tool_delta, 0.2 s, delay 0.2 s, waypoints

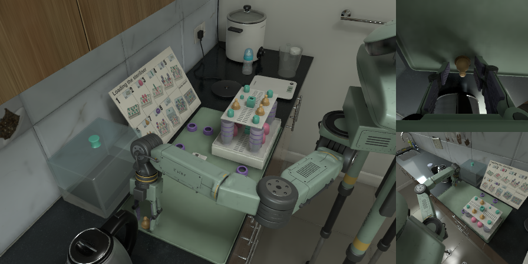R -179 810 568, -11 96 -25, 93 1 -37, 49. Base. Camera 1701, -1 64 77, 100 2 0

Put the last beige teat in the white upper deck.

R500500500500500499466 B500500500
